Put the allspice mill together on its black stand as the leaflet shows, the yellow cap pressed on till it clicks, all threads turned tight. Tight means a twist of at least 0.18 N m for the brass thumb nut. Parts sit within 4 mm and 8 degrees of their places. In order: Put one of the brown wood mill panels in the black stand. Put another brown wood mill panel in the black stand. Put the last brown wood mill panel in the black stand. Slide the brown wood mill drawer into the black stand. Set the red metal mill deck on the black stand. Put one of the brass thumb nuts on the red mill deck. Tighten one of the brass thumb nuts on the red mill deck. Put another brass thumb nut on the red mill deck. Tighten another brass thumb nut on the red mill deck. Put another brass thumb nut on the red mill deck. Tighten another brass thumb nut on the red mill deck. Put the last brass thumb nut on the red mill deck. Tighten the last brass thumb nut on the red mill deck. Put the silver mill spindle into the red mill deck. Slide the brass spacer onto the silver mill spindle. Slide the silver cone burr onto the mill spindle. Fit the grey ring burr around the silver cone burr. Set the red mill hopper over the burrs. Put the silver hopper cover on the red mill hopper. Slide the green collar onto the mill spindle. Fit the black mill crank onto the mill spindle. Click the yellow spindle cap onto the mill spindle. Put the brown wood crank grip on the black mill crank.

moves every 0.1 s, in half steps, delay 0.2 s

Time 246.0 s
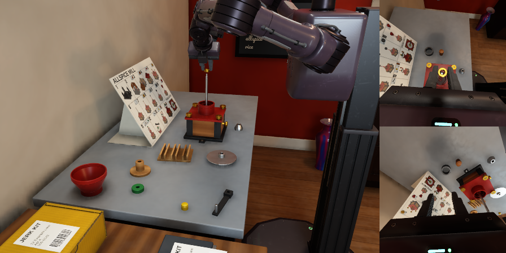C523 R521565609472595486565508425040e610510640 L520569551515577563597500477021e529510433

L501502497
L501506497
L501508497
L502508496
L502510496
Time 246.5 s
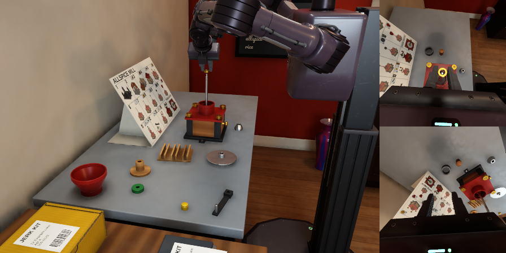C523 R521565609472595486565508425040e610510640 L520570551515577563597500477021e529510433

L502510496
L502508499
L502508499
L502508496
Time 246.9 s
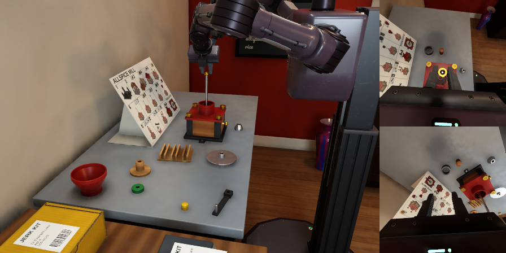C523 R521565609472595486565508425040e610510640 L520573551515577563597500477021e529511434

L502508496
L501510497
L502510499
L503510498
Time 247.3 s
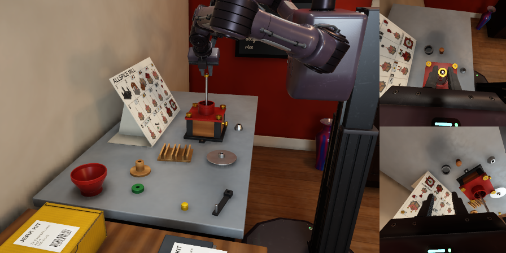C523 R521565609472595486565508425040e610510640 L520575551515577563597500477021e528512434

L502510496
L502508496
L501506497
hold
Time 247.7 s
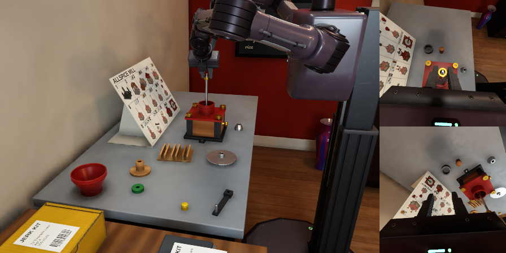C523 R521565609472595486565508425040e610510640 L520577551515577563597500477021e528513434

hold
hold
L503516498
L502536496
L502552496
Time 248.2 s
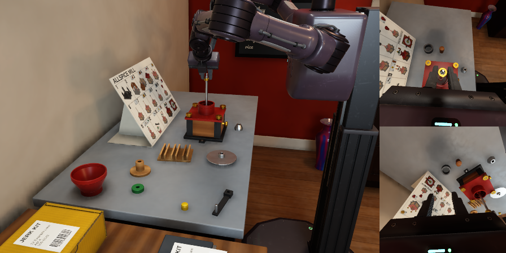C523 R521565609472595486565508425040e610510640 L520578551515577563597500477021e528513434

L501562497501500502500
L502568496e490526514
L502566496
L503556498
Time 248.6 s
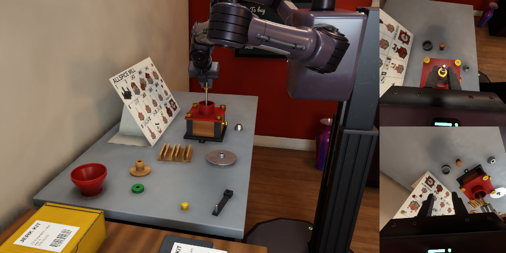C523 R521565609472595486565508425040e610510640 L520591551515576563597500477021e525520435

L503546498
L501534497
L501522497500500500510
L502510496500500500505
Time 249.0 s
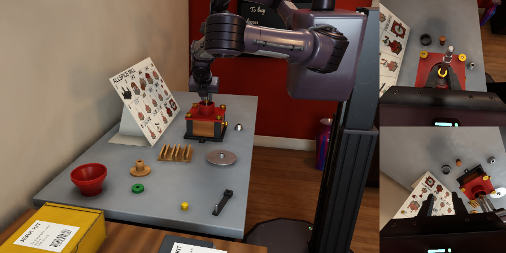C523 R521565609472595486565508425040e610510640 L520603551514577563597501477021e524525437

hold
hold
hold
L502498499
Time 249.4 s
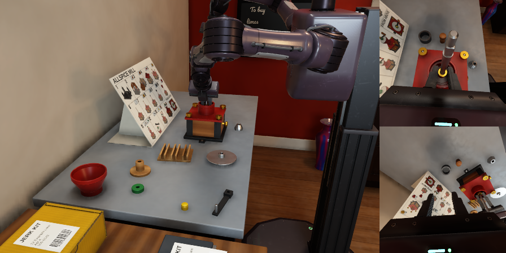C523 R521565609472595486565508425040e610510640 L520605551514577563597501477021e524525437

hold
hold
hold
L499486487
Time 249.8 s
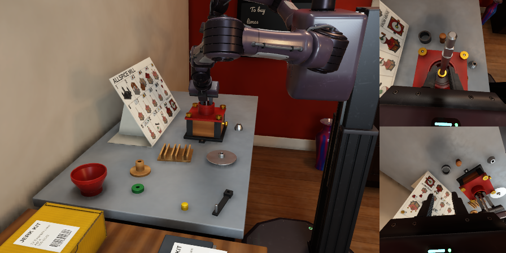C523 R521565609472595486565508425040e610510640 L520605551514577563597501477026e523525437

L495468473
L492448456
L490436445500500500526
L489428441
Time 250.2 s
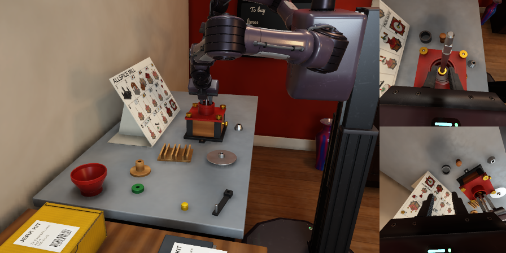C523 R521565609472595486565508425040e610510640 L519602549514577563597501477026e525524434

L497430445500498500500
L526444477497482499500e526472470
L558462511493462500500
L581480539491452501500
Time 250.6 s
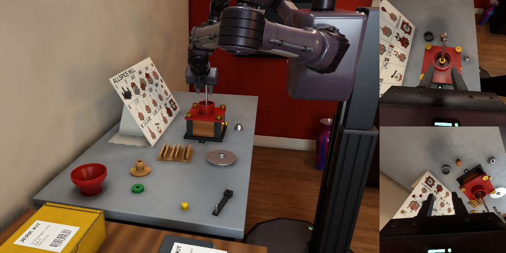C523 R521565608472595486565508425040e610510640 L517587537514576563597501478045e532518422

L589492553494450501500
L588508559498450501500
L585522558503450501500
L574540548504458500500e480470654
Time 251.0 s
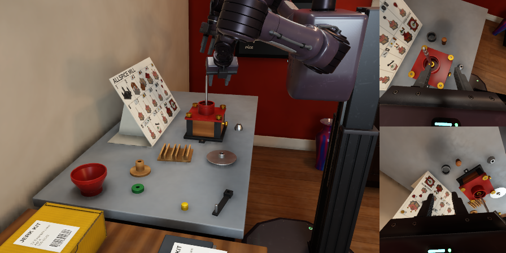C523 R521565608472595486565508425040e610510640 L533582543493580560599501510052e531511429

L561554538506466501500
L544560525506476501500
L531560516504484500500
L520562509502488499500
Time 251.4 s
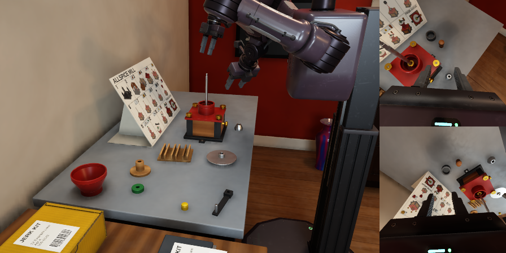C523 R521565609472595486565508425040e610510640 L550592556472578556590501543052e526506467

L516562507503490501500
L515564505
L511566503501496502500e499540540
L506564501500496500500e500536531
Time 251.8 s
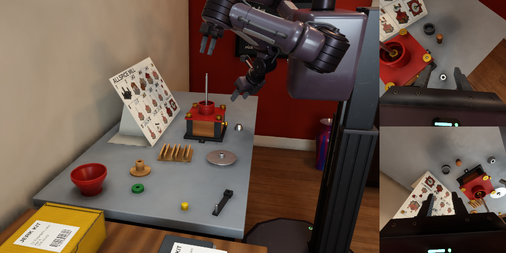C523 R521565608472595486565508425040e610510640 L554606558467577555586500551052e526515481

L504560500
L503548498
L503532498
L503514498
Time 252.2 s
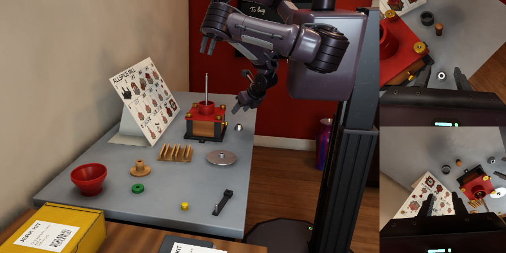C523 R521565609472595486565508425040e610510640 L555620559466577555585500552052e526523487

hold
hold
hold
hold
L501516497
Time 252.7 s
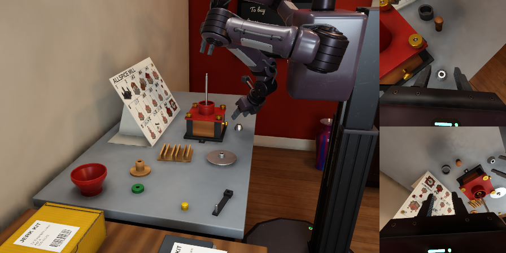C523 R521565609472595486565508425040e610510640 L555623559466577555585500552052e526524488

L501534497
L502544496
L501544497503500501500
L502536499
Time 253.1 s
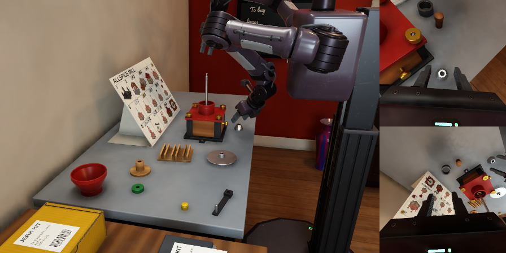C523 R521565609472595486565508425040e610510640 L555628559466577555585500552052e525526488

L502524499e497522502
L502512496
hold
hold
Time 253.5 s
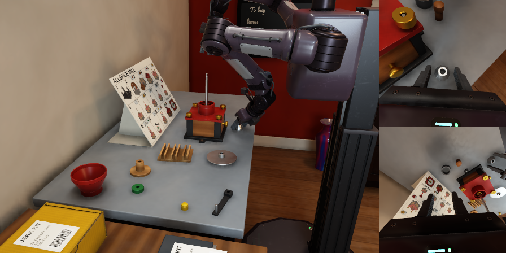C523 R521565609472595486565508425040e610510640 L555636559466576555585500552052e525532490

L502498499500498500460
L502498499500498500460
L503498498500500500460
hold
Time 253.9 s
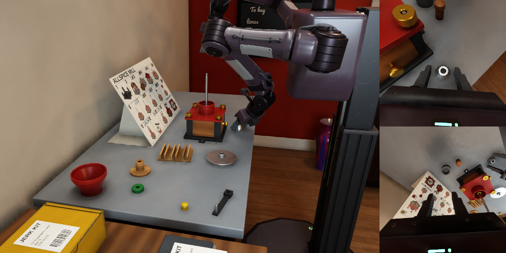C523 R521565609472595486565508425040e610510640 L554636559466576555585500553052e525532490

hold
L502500499500500500462
hold
hold
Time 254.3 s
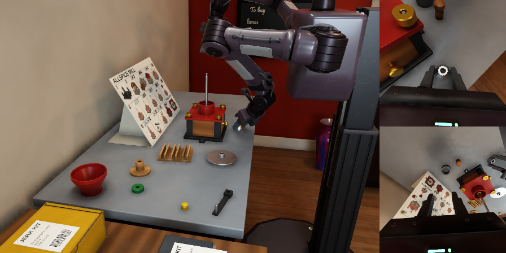C523 R521565609472595486565508425040e610510640 L555636559466576555585500553035e525532490

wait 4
L501478497
L501454497
L499428498
L499410498500502500500e497450472
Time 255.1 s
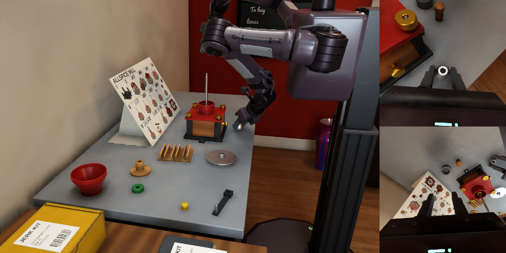C523 R521565609472595486565508425040e610510640 L554633559466576555585500553035e525531489

L498400497e500440469
L496400498500502500500e503440467
L492400498500504500500
L489400497498506501500
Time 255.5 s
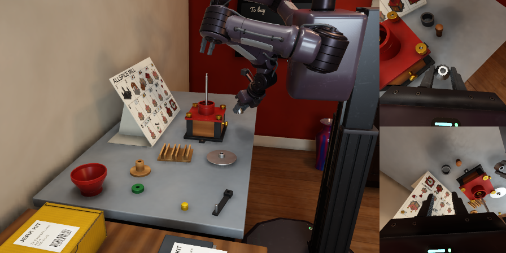C523 R521565609472595486565508425040e610510640 L554613559467576555586499552035e524522483

L485400495498506501500
L481400493500508500500
L470396490500514500500
L458396489499520498500
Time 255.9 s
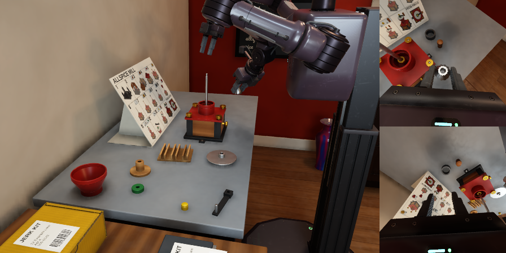C523 R521565609472595486565508425040e610510640 L551591558469577556588500548035e526509472

L438406487499526498500e510498383
L421422483500534500500e513514388
L412442479502538499500e511528404
L412462479503540501500
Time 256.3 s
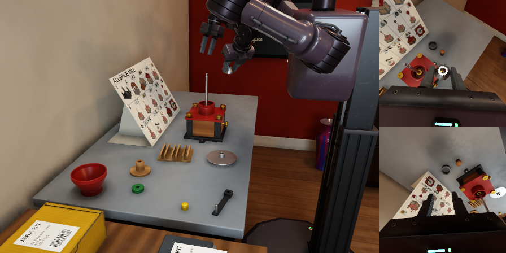C523 R521565608472595486565508425040e610510640 L539570556480578560595500532035e528504449

L426490482503534501500
L447514486503524501500
L474526492503512501500
L495528496
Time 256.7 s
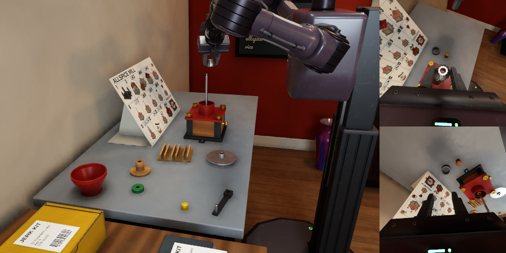C523 R521565608472595486565508425040e610510640 L521565552497577564600499506035e529510433

L503518498501500502500
hold
hold
L502498496
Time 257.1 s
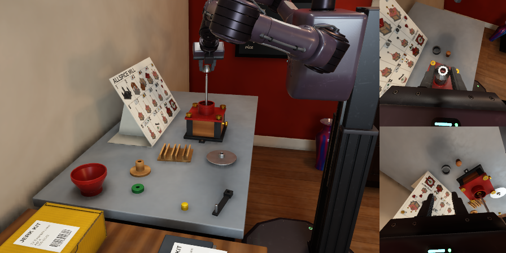C523 R521565609472595486565508425040e610510640 L519569551498576565600500503035e529514431

hold
L502502496
L504506495
L504508495
L501508497
L501508497
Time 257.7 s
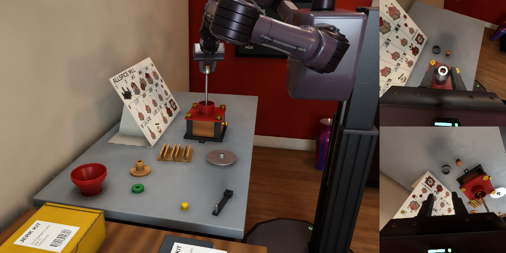C523 R521565609472595486565508425040e610510640 L520571551499576565600500503035e529514431

L501508497
L502510496
L503510498
L503508498
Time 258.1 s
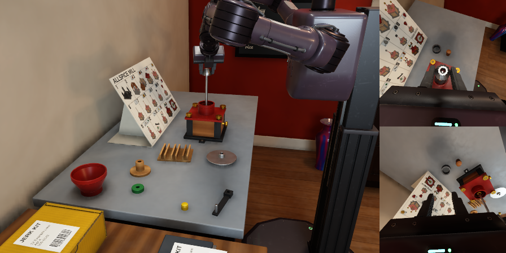C523 R521565609472595486565508425040e610510640 L519573551498576565600500503035e528515431

L501508497
L501510497
L501510497
L502508496
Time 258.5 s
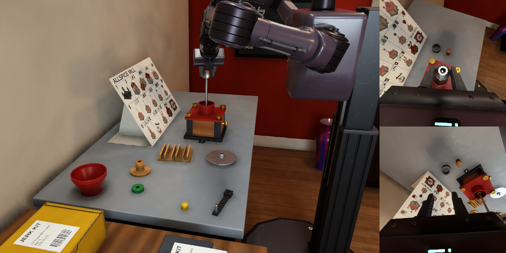C523 R521565609472595486565508425040e610510640 L519575551498576565600500503035e528517431

L503508498
L503508498
L502506496
L501502497
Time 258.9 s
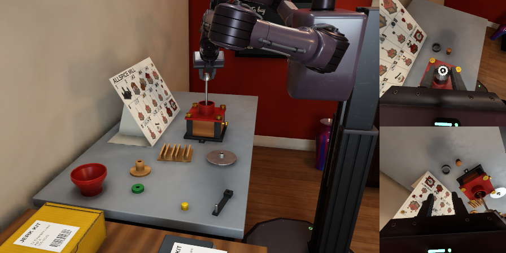C523 R521565609472595486565508425040e610510640 L519578551498576565600500503035e527518431

hold
hold
hold
L503512498
L503530498
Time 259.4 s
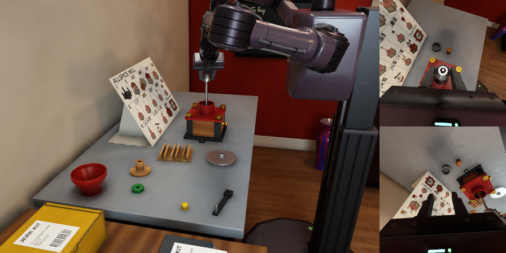C523 R521565609472595486565508425040e610510640 L519579551498576565600500503035e527518431

L502546496
L501556497e493520507
L502558499
L502556496
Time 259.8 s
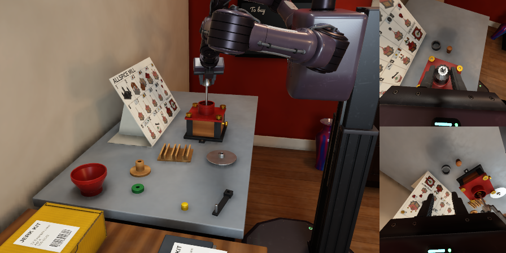C523 R521565609472595486565508425040e610510640 L519586551499576565600500503035e526522432

L502548496
L502538496
L502528496
L502518499500500500510
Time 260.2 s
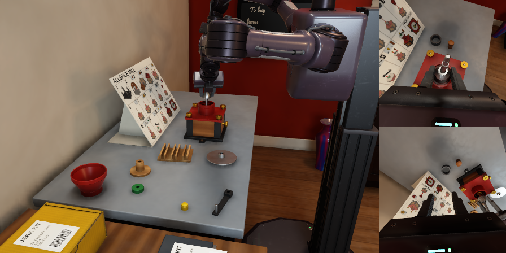C523 R521565609472595486565508425040e610510640 L519597551498576565600500503035e525527433

L502508499500500500508
hold
L502498496
hold
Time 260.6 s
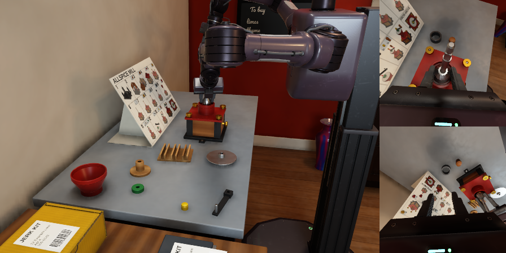C523 R521565609472595486565508425040e610510640 L519602551498576565600500503035e524529434

hold
hold
hold
hold
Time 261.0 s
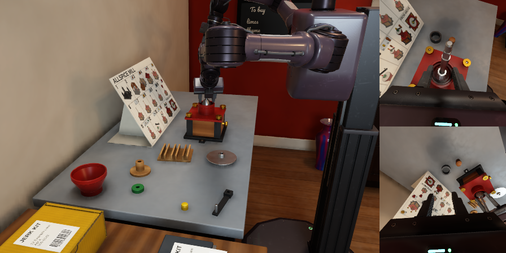C523 R521565609472595486565508425040e610510640 L520602551498576565600500503043e524529433

R499512494508484505536 L502484485
R495528491516466511500 L503466470
R491544489525450518500 L501446452
R487554487531438521500 L503432440
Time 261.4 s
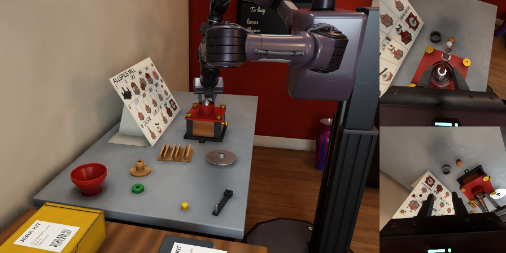C523 R520566608472595487569510428040e610511640 L520601550499576565600500503043e525529432

R486560485536432520500 L501428433498500501500
R484560486540432520500 L497430431
R484560486542432519500e486522504 L492436425494500501500e548474445
R484560486543432516500e483532506 L486442420492500502500e549476451
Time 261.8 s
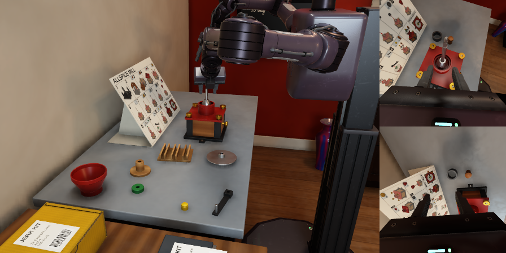C523 R518578606463593493589533469064e610515641 L520587538498576565600500503043e532523420

R485560488544434515500e480534505 L478450415488500503500
R485560488546436514500 L471456407486498504500
R485560488547436511500 L462464397483498506500
R485560488548436510500e473520498 L455470389479498508500
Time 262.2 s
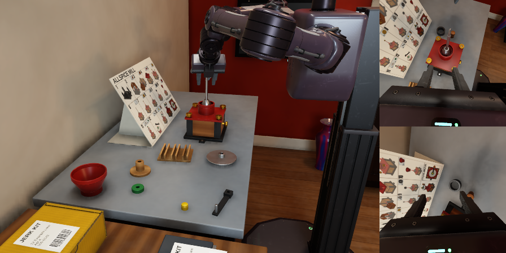C523 R514592603453588502585544528076e607521643 L516575521496580560600502503043e543519408

R487562487550438509500e471530499 L448476386476496507500
R488564488552440508500e468532498 L446482385475496509500
R486562490551446506500e466526495 L444488386473496510500e517480494
R489558490545454505500e471530495 L445490388473496510500e519466500
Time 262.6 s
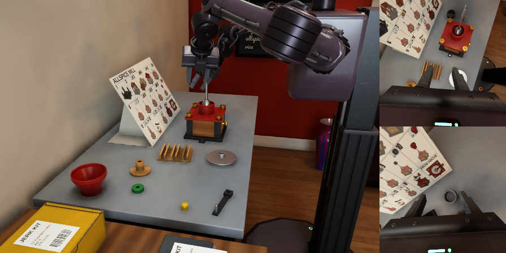C523 R510606601445583509556529577076e602526643 L507568498491587548600508505043e552518401

R494544494530470503500e482526497 L450490399475498509500e518460503
R499530498514484501500 L456490414479498508500e510470505
R502514499 L468494437484498505500e503482505
L482496459489498505500
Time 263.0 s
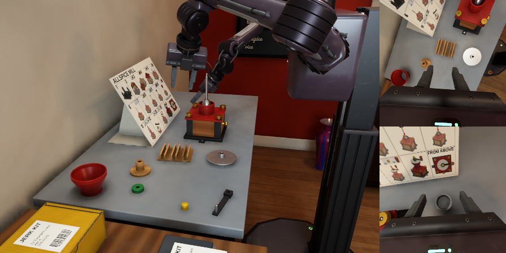C523 R507618599438577515526502597076e596532642 L495566474484593532599515505043e557513399

L493496481
hold
hold
hold
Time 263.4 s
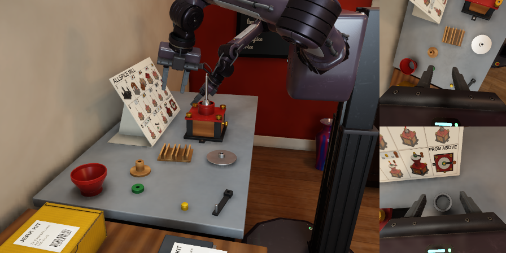C523 R507620599438577515523500597076e596532642 L490565465480595524598519504043e558511399

hold
hold
R500498500 L502500503
hold
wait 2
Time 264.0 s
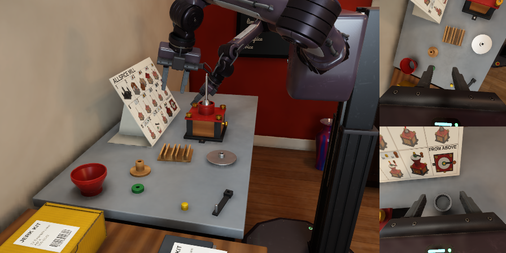C523 R507620599438577515524500597076e596532642 L490565465480595524598519504043e558511400

R501516497501498502500e496512498
R502536496e494528501
R503546498
R502544499
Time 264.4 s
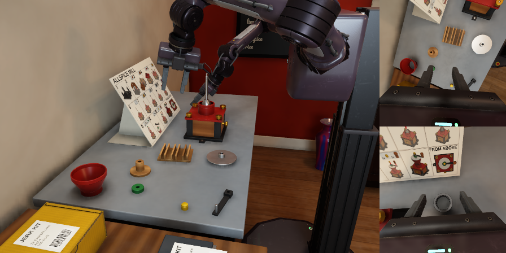C523 R507621598437576515523500597076e596533642 L490565465480595524598519504043e558511400

R502536499
R502524499
R503512501
hold
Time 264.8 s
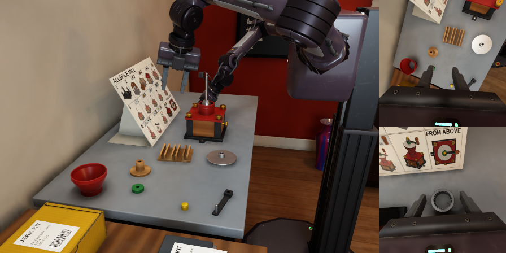C523 R507631598437577515523500597076e594538641 L490565465480595524598519504043e558511400

hold
R502498499500500500460
R502498499500500500460
R502498499500500500460
hold
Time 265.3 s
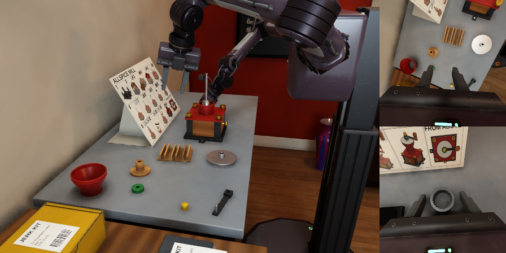C523 R507633598437576515523500597076e593539641 L490565465480595524598519504043e558511400

hold
R503498501501500502460
R501498502501500502460
R501498502500500500490
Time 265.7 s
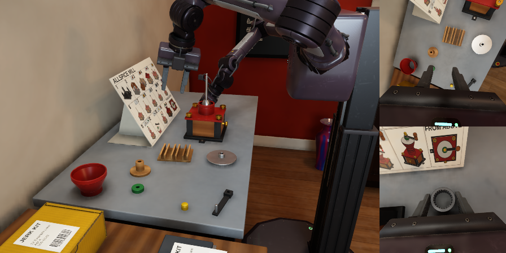C523 R507633598437576515523500597055e593539641 L490565465480595524598519504043e558511400

R503498501500500500490
R502498499500500500490
hold
hold
hold
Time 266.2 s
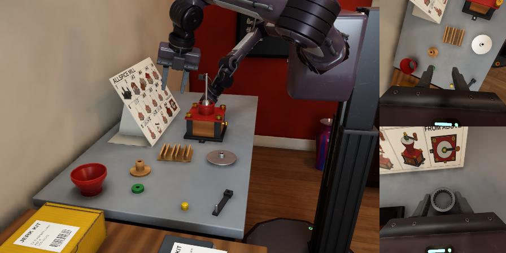C523 R507633598437576515523500597055e593539641 L490565465480595524598519504043e558511400

hold
R503478501
R502456499
R502428499
R502408496500498500500
R503398493501494497500e509462504
